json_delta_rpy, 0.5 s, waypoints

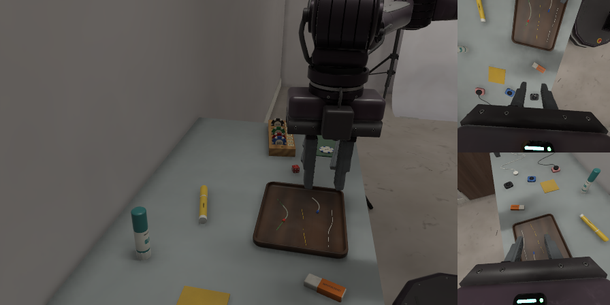R 563 285 131, 15 65 -74, 97 -22 0, 44. L 562 482 202, 0 0 -100, -99 -13 0, 30. Camera 591 947 462, 19 -87 -44, -98 -22 0

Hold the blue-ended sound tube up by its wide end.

{"right": {"position": {"x": 0.0, "y": -0.5, "z": -94.4}}, "left": {"position": {"x": -0.3, "y": -0.2, "z": -94.6}}}
